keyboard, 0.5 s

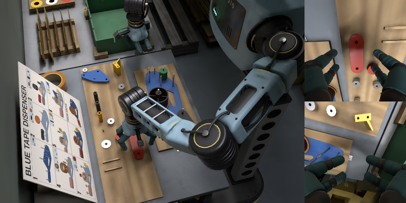R -65 955 986, 0 100 0, -50 0 87, 36, tips 19 -26 110, 19 26 110, -19 25 110, -19 -25 110. L -60 1009 610, 1 100 1, -98 1 -21, 73, tips 19 45 130, 19 -44 131, -19 -44 131, -19 44 131. Base. Camera 1063, -1 79 61, 100 1 0

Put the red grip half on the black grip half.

R> x1 L> f4 s2 q1 x1
